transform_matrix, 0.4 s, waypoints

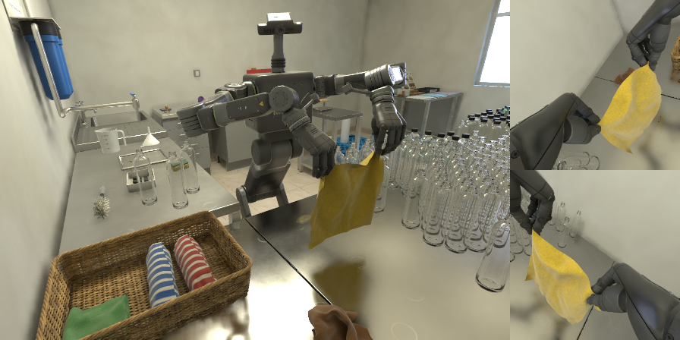R 560 -183 311, -4 18 -98, 97 23 0, 0, tips 16 41 126, 22 50 126, 8 48 126, -12 47 122, -28 49 110. L 569 10 337, -2 -3 -100, -91 42 0, 0, tips 14 -46 123, 21 -53 126, 3 -49 126, -12 -47 122, -28 -49 109. Base. Camera 1111 -641 604, -84 38 -38, 43 90 -4
right matrix: -0.229 0.973 -0.040 0.560 0.956 0.232 0.178 -0.183 0.183 0.003 -0.983 0.311; gripper: 0.000; thumb: 0.016 0.041 0.126; index: 0.022 0.050 0.126; middle: 0.008 0.048 0.126; ring: -0.012 0.047 0.122; little: -0.028 0.049 0.110
left matrix: -0.417 -0.909 -0.015 0.569 -0.908 0.418 -0.029 0.010 0.033 0.002 -0.999 0.337; gripper: 0.000; thumb: 0.014 -0.046 0.123; index: 0.021 -0.053 0.126; middle: 0.003 -0.049 0.126; ring: -0.012 -0.047 0.122; little: -0.028 -0.049 0.109
base: 0.000 0.000 0.000

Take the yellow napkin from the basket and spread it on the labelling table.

right matrix: -0.181 0.983 -0.004 0.576 0.983 0.181 0.031 -0.187 0.031 0.002 -1.000 0.295; thumb: 0.019 0.077 0.108; index: 0.019 0.030 0.116; middle: 0.005 0.038 0.120; ring: -0.012 0.048 0.122
left matrix: -0.317 -0.949 -0.006 0.589 -0.948 0.317 -0.021 0.011 0.022 -0.001 -1.000 0.296; thumb: 0.019 -0.073 0.108; index: 0.019 -0.031 0.117; middle: 0.005 -0.040 0.121; little: -0.027 -0.049 0.109
